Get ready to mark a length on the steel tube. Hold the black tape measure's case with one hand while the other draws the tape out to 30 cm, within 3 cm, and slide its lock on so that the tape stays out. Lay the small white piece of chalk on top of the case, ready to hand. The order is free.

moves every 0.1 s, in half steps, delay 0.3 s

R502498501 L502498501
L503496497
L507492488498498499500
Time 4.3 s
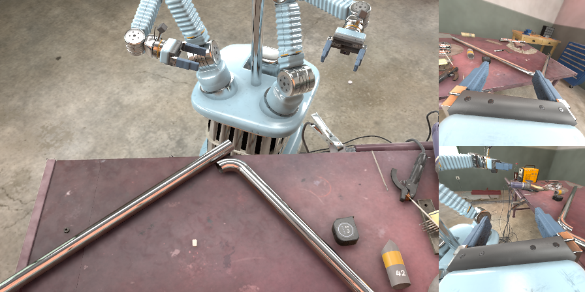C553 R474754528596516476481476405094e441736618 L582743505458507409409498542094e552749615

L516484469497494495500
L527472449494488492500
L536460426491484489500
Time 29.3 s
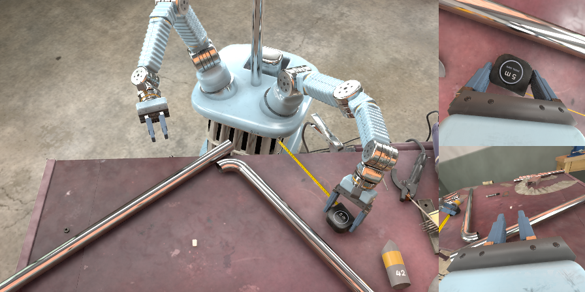C553 R443765453527513405404500473028e448735584 L574798397461584462430500571082e596774495

hold
L500496503500500500512
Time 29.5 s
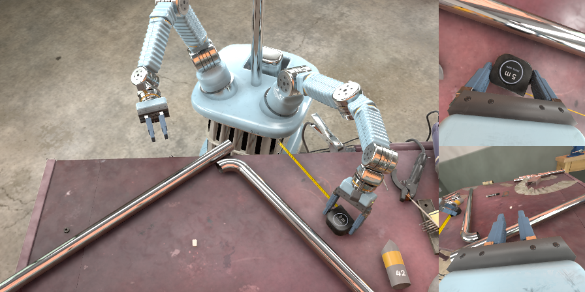C553 R443765453527513405404500473028e448735584 L574799396461584462430500571082e596774495

hold
hold
hold
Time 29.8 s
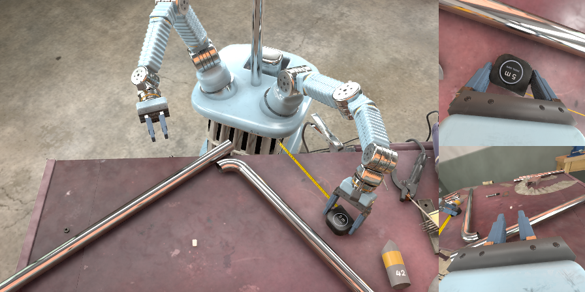C553 R443765453527513405404500473028e448735584 L574799396461584462430500571087e596774495

L502490507
L511474515
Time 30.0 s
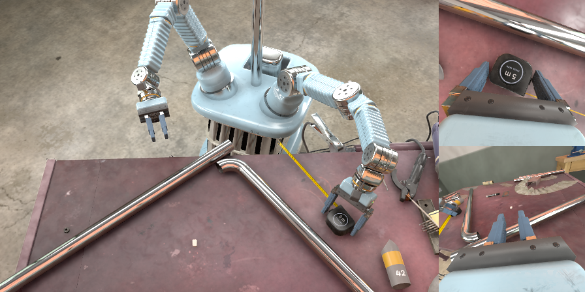C553 R443765453527513405404500473028e448735584 L574799396461584462430500571094e596774495

L524452528
L533430541
L522418555
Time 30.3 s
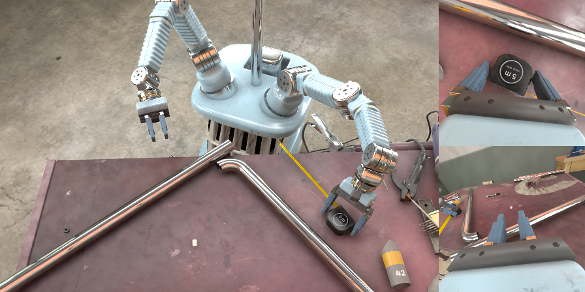C553 R443765453527513405404500473028e448735584 L575798397461584462430500571094e596773496

L492418566497496500500e529450558
L447436554495492503500
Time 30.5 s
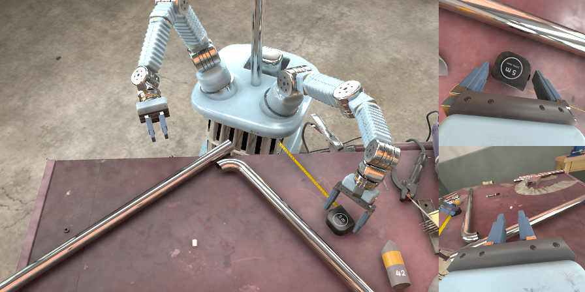C553 R443765453527513405404500473028e448735584 L577793399461584462430500571094e597771498

L408462522491488505500
L384482492489484507500
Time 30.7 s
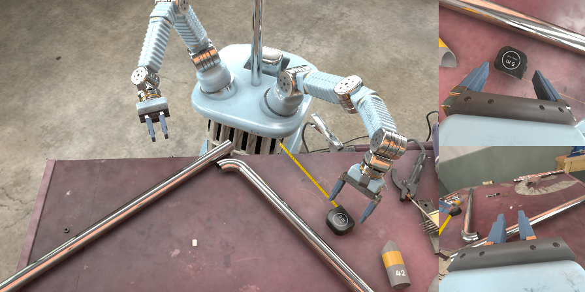C553 R443765453527513405404500473028e448735584 L579784406461584461429500571094e599766503

L377490478486482507500
L376488477486480507500
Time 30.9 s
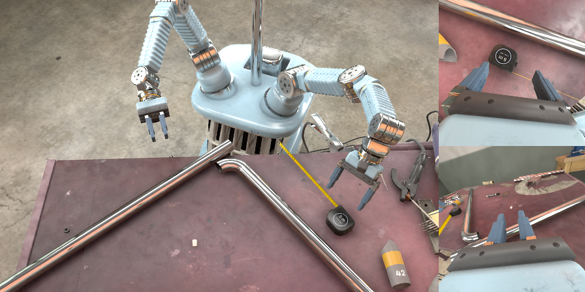C553 R443765454527513405404500473028e448736584 L574780409462582458427501569094e601762508

L377490475485482508500
L377490475485482508500
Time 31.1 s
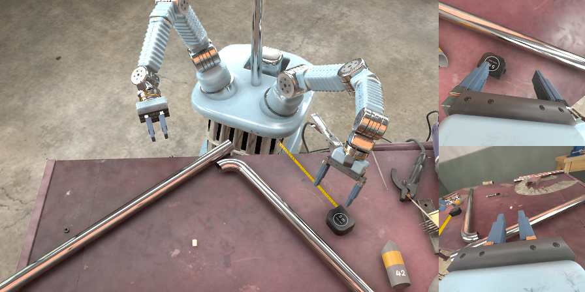C553 R443765453527513405404500473028e448736584 L562779408463580453423502564094e598759509

L377492475485482508500
L379494477486480507494
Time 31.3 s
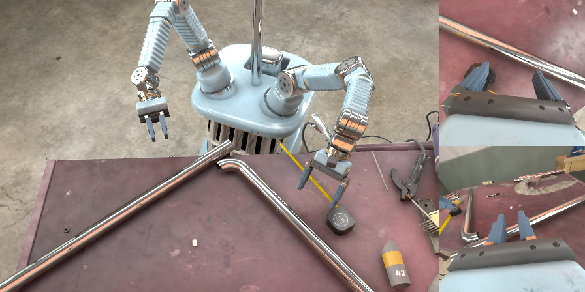C553 R443765453527513405404500473028e448735584 L551779405464577448419503559094e595758508

L379498477486480507500
L379500477484480507490
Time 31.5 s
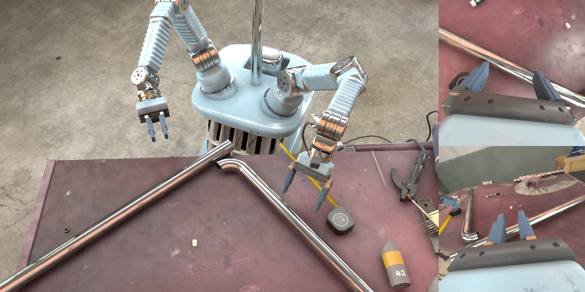C553 R443765453527513405404500473028e448735584 L539778403465574442416503554094e590757507

L379502477484482507500
L377504475485482508489
